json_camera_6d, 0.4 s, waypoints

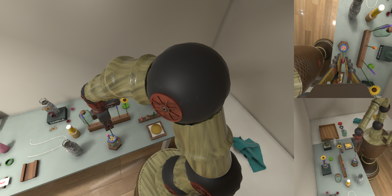R -210 151 730, -1 62 78, -53 -67 52, 10. Camera 938, 0 -62 -78
{"arm": {"position": [-0.210, 0.151, 0.730], "rotation": [-0.849, 0.409, -0.333, -0.528, -0.669, 0.523], "gripper": 0.010}}

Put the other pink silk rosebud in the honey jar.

{"arm": {"position": [-0.211, 0.182, 0.771], "rotation": [-0.849, 0.410, -0.333, -0.528, -0.670, 0.522], "gripper": 0.009}}
